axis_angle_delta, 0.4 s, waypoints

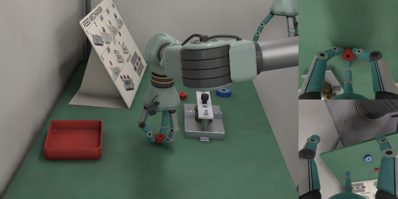R 501 -145 173, 0 0 -100, 0 100 0, 142, tips 0 -82 147, 71 41 147, -71 41 147. L 424 446 19, -1 0 -100, 45 89 0, 24, tips 0 20 146, 17 -10 146, -18 -10 146. Base. Camera -421 1199 605, 70 -59 -39, -63 -77 3

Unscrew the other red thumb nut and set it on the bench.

right position: 0.0 0.0 0.0; rotation: 0.68 -0.73 0.04 0.1
left position: 0.0 0.0 -0.3; rotation: 0.42 -0.82 0.38 0.1; gripper: 1.8; thumb: 0.0 -0.1 0.0; index: -0.1 0.1 0.0; middle: 0.1 0.1 0.0
base: 0.0 0.0 0.0
